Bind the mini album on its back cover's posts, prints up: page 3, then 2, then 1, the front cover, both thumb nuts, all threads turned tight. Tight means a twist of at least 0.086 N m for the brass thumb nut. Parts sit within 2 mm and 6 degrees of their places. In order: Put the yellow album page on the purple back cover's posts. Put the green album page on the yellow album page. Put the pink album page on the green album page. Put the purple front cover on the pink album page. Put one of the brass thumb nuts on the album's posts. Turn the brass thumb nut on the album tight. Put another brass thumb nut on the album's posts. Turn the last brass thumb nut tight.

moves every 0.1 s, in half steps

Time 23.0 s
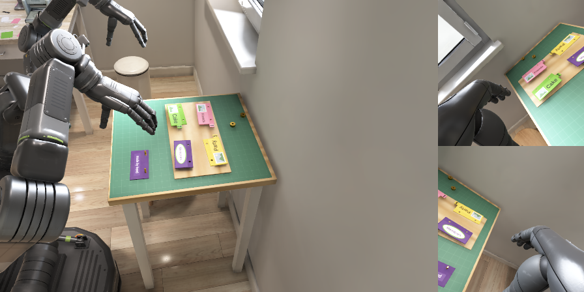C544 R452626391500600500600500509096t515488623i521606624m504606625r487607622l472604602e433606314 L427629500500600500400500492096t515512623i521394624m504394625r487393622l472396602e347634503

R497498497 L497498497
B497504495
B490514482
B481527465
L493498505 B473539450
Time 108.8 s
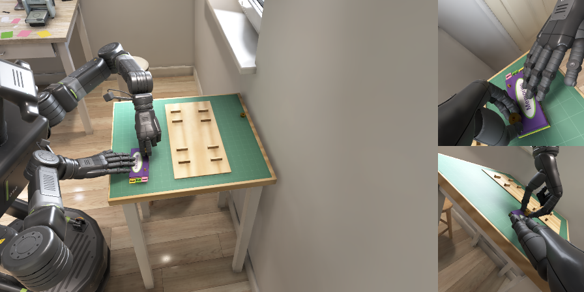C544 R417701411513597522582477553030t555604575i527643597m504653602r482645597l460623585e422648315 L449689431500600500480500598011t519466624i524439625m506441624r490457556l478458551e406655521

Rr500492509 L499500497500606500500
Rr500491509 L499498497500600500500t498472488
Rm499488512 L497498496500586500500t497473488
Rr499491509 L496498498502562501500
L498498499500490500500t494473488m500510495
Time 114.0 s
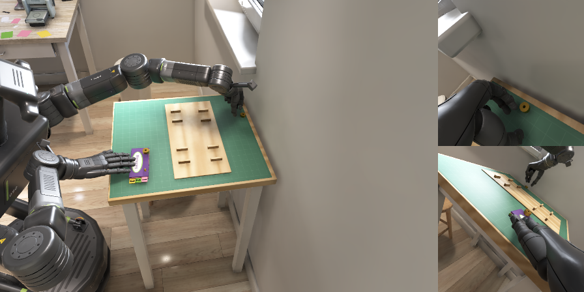C544 R417701411513597522582477552030t555604575i527643597m504653602r482645597l460623585e422648315 L529685487514599496470500404032t515477624i523430625m506430625r490460566l478461559e437647483

L531512519
L516506508
L506502501
Rm499487512 L498498499
hold
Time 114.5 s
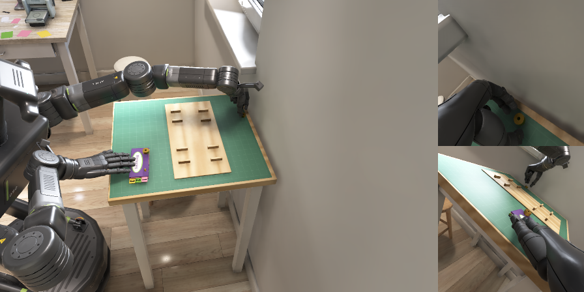C544 R417701411513597522582477552030t555604575i527643597m504653602r482645597l460623585e422648315 L534687489515599496470500404032t515477624i523430625m506430625r490460566l478461559e440649477

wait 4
Rr499492509 L496496498
hold
hold
Rr499492508
Rr499492509
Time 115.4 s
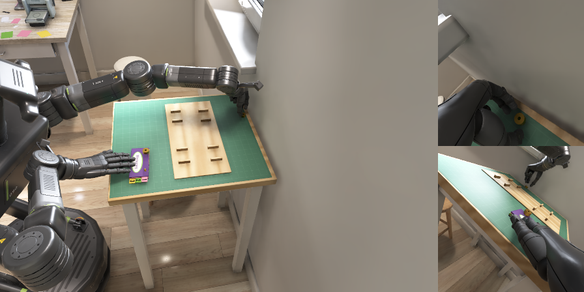C544 R417701411513597522582477552030t555604575i527643597m504653602r482645598l460623585e422648315 L533687489515599496470500404032t515477624i523430625m506430625r490460566l478461559e440649478

L500502500
Rr499492508 L504510502500498500500
Rr499491509 L505516503
Rr499492508 L504518502
Rr499493507 L500514500
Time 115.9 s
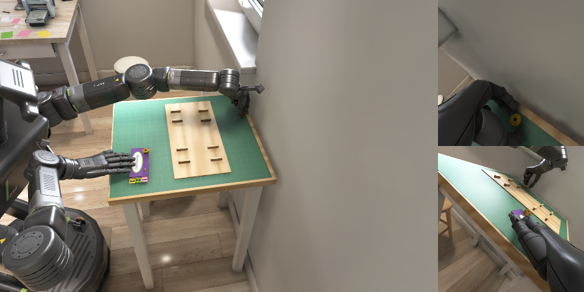C544 R417701411513597522582477552030t555604575i527643597m504653602r482645598l460623585e422648316 L535690490515599496471500404032t515477624i523430625m506430625r490460566l478461559e441651476

L498514499
Rr499492507 L496512498
Rr499492508
Rr499491508
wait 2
Rr499490509 Lt500495500i500506500m500505500
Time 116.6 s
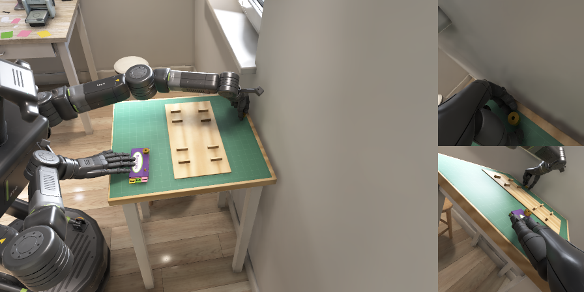C544 R417701411513597522582477553030t555604575i527643597m504653602r482645597l460623585e422648315 L535692490515599496471500404032t515477624i523430625m507430625r490460566l478461559e441652477

L498496499t500489500i500511500m500510500
Rr499491510 Lt500489500i500511500m500511500
Lt500496500i500506500m500505500
Lt500499499i500502499m500501499
Rr500492509 Lt501491497i499504498m499503498r500500498l501500499
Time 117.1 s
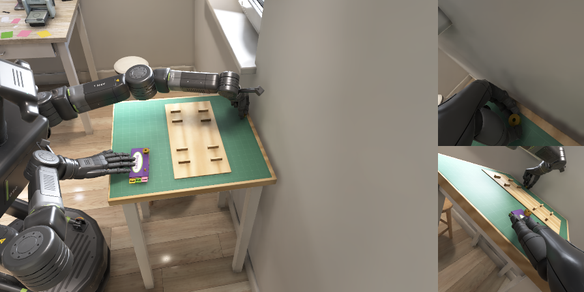C544 R417701411513597522582477553030t555604575i527643597m504653602r482645598l460623585e422648315 L535692490515599496471500404016t515470625i524440626m507438625r490460566l478461559e441652476

Lt502483494i499507497m499506497r500500497l501500497
Rr499492508 Lt502482494i498508497m499507497r500500497
Rm500488513 Li498509497m500508497r500500497l501500497
Rr499493507 Lt501485495r500500497
Rr499492508 Lr500500497l501499498
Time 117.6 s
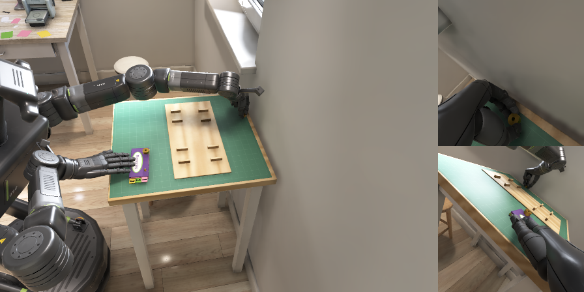C544 R417701411513597522582477552030t555604575i527643597m504654602r482645597l460623585e422648315 L535692490515599496471500404013t515467623i523440625m506439625r490460561l479461555e441652476

Rm500488512 Lr500500497l500500498
Rm499487512r499491508
Rm499488512 L490488497r500499498l500500498
Rm499488511 L477470493
Rm499489511r500491509 L461456484498498499500e476468540
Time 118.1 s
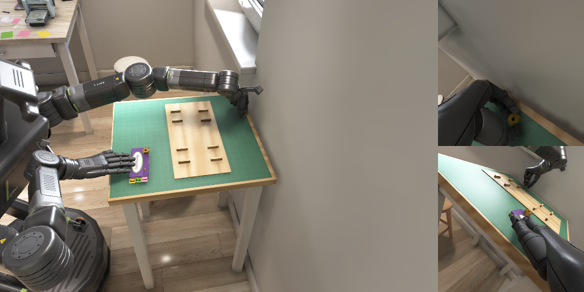C544 R417701411513597522582477552030t555604575i527643597m504654602r482645597l460623585e422648315 L534691490515599496471500404013t515467623i523440625m506439625r491460558l479461553e440650479

Rr500490510 L446454470500496500500r499499498l500499499
Rm500488511 L434466453500494500500
Rr500490510 L427478434500490500500
L422490423499488502500r500498499l500499499
L422494418501488503500e493488505
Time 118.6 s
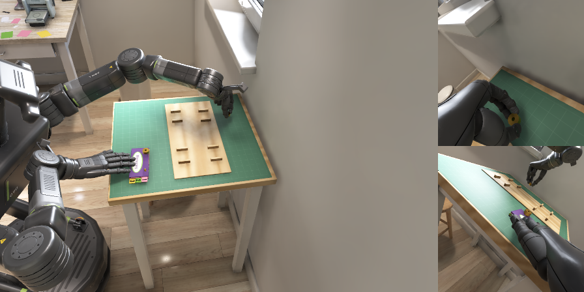C544 R417701411513597522582477552030t555604575i527643597m504653602r482645597l460623585e422648315 L516683476516599497478501402013t515467623i523440625m506439625r490458556l478459551e433644490

L421496420501488503500e497482496
Rm499488512r499490510 L420494417501488503500e494468486
L420494417499488502500e493454477
L422494418498488504500e492442465
L422498418500488504500e496448458
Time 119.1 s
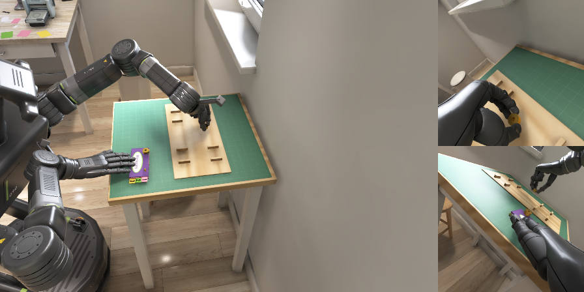C544 R417701411513597522582477552030t555604575i527643597m504654602r482645597l460623585e422648315 L498682458516599499487501401013t515467623i523440625m506439625r490457556l478459551e430634487

L422492418501488503500e497454456
Rr500491510 L418494416501488503500e497456450
L422496418499488502500e497458445
L422494418499488502500e499464442
Rr499490510 L420496417498486504500e494460435
